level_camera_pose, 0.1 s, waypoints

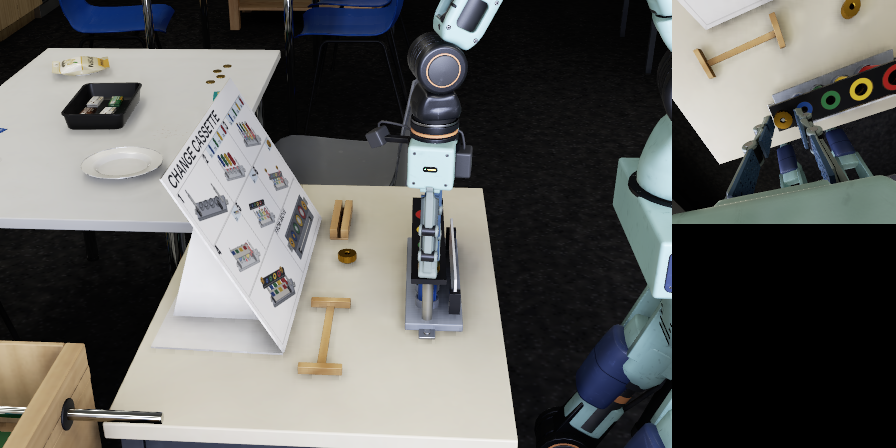R 123 631 1143, 0 100 0, 18 0 98, 38. Base. Camera 1548, -1 45 89, 100 2 0
R531658536500600500518500598038 B500500500

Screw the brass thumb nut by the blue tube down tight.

R531658536500600500519500598020
